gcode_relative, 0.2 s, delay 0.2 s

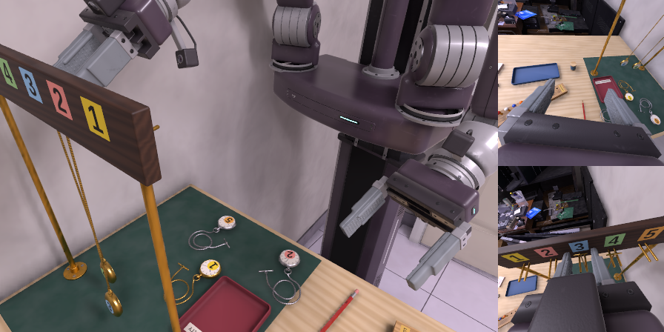R 651 36 421, 83 17 -53, 20 -98 0, 38. L 406 316 227, 85 -8 -53, -12 -99 -3, 94. Camera 723 440 551, -52 -65 -55, -78 63 0

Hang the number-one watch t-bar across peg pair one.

T1 G91 G1 X-25.9 Y-5.4 Z-17.8 A-0.3 B1.4 C0.5 S37.8
T2 G91 G1 X-0.4 Y0.0 Z0.1
